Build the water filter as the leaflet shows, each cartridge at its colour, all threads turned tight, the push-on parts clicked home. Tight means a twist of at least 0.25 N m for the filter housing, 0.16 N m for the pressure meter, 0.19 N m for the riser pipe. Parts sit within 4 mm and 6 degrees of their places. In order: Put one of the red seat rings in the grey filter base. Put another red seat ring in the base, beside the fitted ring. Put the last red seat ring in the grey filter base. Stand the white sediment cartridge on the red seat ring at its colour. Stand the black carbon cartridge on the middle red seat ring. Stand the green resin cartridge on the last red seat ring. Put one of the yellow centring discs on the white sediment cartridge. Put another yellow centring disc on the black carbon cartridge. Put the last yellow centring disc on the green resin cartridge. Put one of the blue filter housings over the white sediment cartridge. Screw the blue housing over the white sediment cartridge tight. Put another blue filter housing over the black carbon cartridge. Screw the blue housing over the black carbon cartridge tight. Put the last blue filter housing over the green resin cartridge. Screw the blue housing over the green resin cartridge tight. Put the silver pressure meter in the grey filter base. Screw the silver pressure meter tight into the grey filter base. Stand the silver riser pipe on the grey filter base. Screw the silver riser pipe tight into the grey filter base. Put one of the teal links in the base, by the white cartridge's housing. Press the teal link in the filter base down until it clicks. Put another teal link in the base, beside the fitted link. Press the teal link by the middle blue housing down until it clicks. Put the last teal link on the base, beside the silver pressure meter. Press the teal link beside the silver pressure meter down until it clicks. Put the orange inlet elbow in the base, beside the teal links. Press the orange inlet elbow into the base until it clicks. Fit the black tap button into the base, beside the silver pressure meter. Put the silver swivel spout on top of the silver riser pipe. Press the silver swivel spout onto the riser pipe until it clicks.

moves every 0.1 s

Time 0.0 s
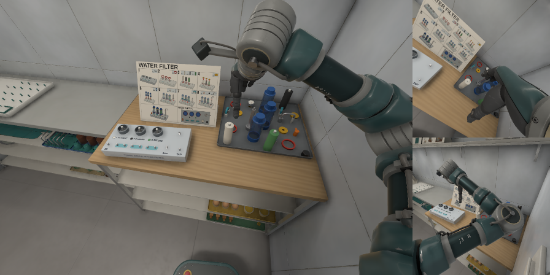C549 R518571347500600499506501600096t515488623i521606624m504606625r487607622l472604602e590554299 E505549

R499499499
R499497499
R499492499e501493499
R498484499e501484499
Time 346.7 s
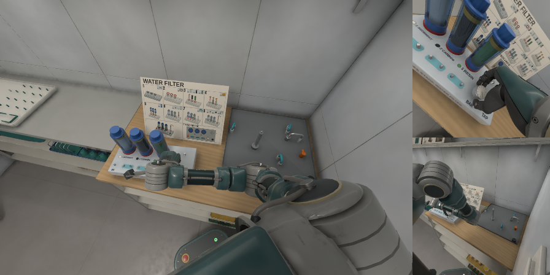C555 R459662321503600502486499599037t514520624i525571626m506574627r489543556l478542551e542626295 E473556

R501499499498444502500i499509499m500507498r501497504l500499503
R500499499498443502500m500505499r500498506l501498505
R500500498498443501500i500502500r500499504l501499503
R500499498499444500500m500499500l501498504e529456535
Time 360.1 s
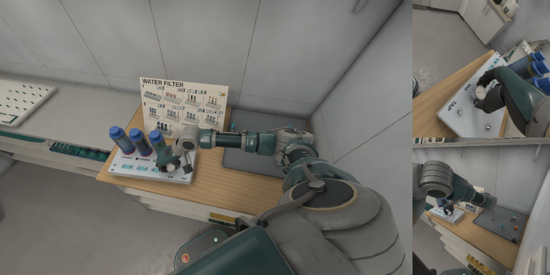C555 R459662321500600500400500495031t514523624i524568625m507570625r491540562l479540556e563604314 E473556

R498500498500552501500t503517496r500500497l500500498
R498500498501553501500
R498500498501554500500r500500497l500501498
R498500499501556500500
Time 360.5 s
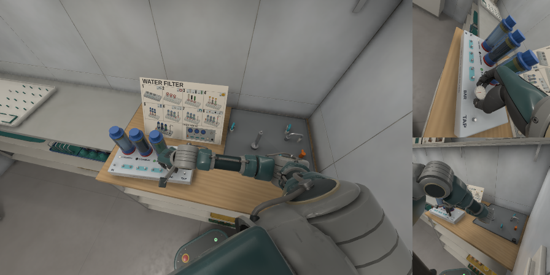C555 R459662321499600500422500563031t514523624i524568625m507570625r491540559l479540554e562618299 E473556

R498500499501556500500r499501498l500501498
R498500500501556499500
R498500500501555499500e446525465
R498499500501555499500t504517496r500501499l500501499
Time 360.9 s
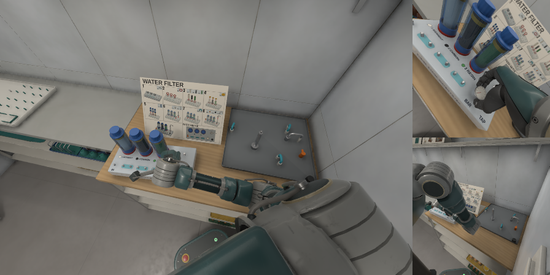C555 R459662322499600500488500599031t514523624i524567625m507569625r490541557l478541552e545631283 E473556

R498499500501555500500
R498499499500543499500
R498499498500522499500i499493498m499492498r500501499l500500499
hold
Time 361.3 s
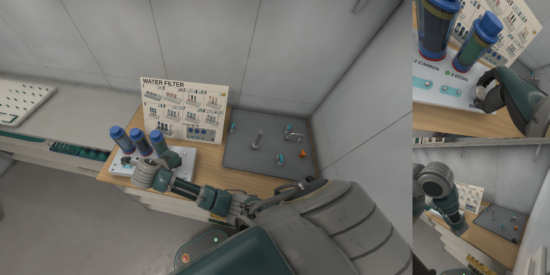C555 R459662322500600500535500594031t513523624i524567625m506569625r490542556l478542551e528634274 E473556

Rt506518496r500502499
hold
Rt503513498i499495499m500494498
Rt500503500i500498500m500498500r500499500
Rt499499500i500501500m500501500
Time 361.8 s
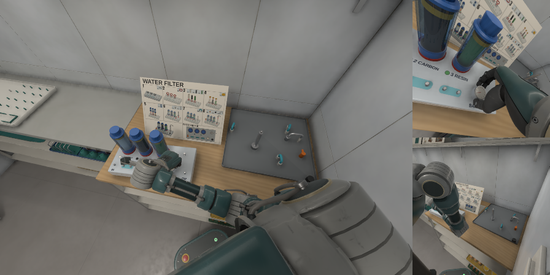C555 R459662322500600500535499594032t514522625i524568626m506570626r490543556l478542551e528634274 E473556

Rt500498500m500501500
R499500498500495500500t500498500i500502500m500502500e506499506
R499500498500477500500t500498500i500502500m500502500e526498514
R500500499500457500500t500494500i500508500m500506500r500499502l500499501
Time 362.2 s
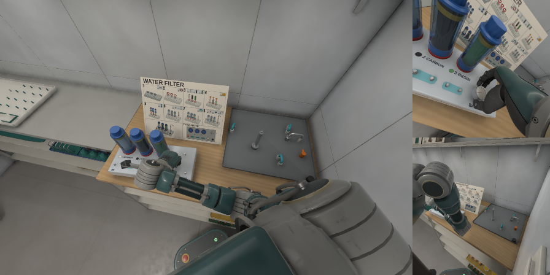C555 R459662322500600501516499599037t514520625i524571626m506573626r490542556l478542551e532634276 E473556

R501500498499446499500t501494500i500509500m500507499r500497503l501497503
R502500497499444499500t501496500r500499506l500499504e558481533
R501500497499444500500r500499504l501499503
R500500497499444500500m501500500r500500503l501500506
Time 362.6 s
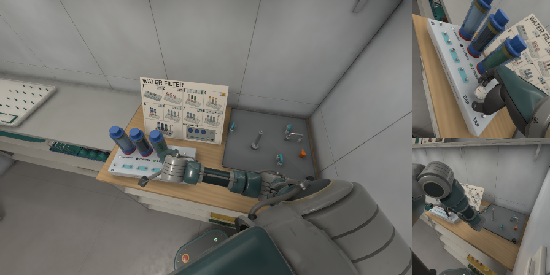C555 R459662321501600500443500582049t515515625i524579626m506579625r490540561l478540555e552627288 E473556

R500500497499444500500r500500502
R500500498499444500500r500500502
R501499499499445501500r500500502
R501498500499446501500r500500502
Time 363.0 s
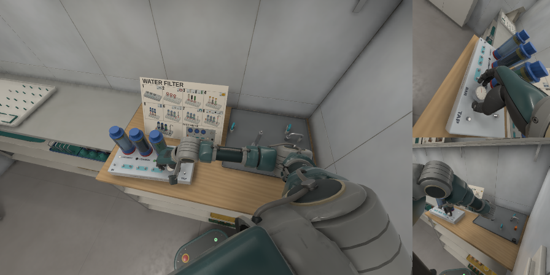C555 R459663320501600501402500520049t515515625i524579626m507579625r490540564l479539559e564613305 E473556

R501499500499448501500r500500502e498460541
R501499501499450500500
R501499500499451500500r500500501
R501499499499449500500i499500500
